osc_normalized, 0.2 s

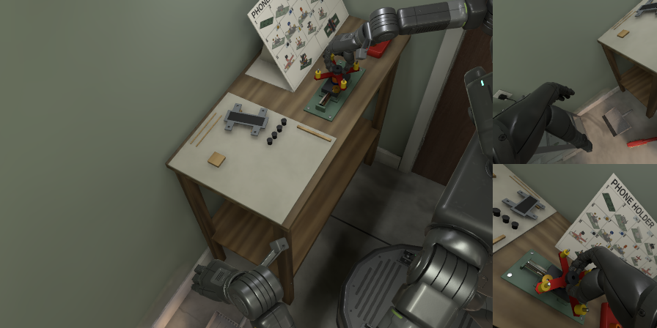R 531 -319 920, 3 1 -100, 100 8 3, 23, tips 14 26 124, 24 64 126, 7 65 125, -10 40 61, -21 40 55. L 395 428 988, 0 0 -100, -100 0 0, 96, tips 15 12 123, 21 -106 124, 4 -106 125, -13 -107 122, -28 -104 102. Base. Camera 114 592 1926, 38 -40 -84, -82 -57 -10

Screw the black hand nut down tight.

[0.003, -0.002, 0.000, 0.005, 0.000, -0.607, 0.83, 0.008, 0.002, -0.002, 0.000, 0.000, 0.000, 0.000, 0.000, 0.000, 0.000, 0.003, -0.010, -0.004, -0.003, -0.008, 0.000, 0.000, 0.000, 0.000, 0.000, 0.000, -1.00, 0.000, 0.000, 0.000, 0.000, 0.000, 0.000, 0.000, 0.000, 0.000, 0.000, 0.000, 0.000, 0.000, 0.000, 0.000, 0.000, 0.000, 0.000]
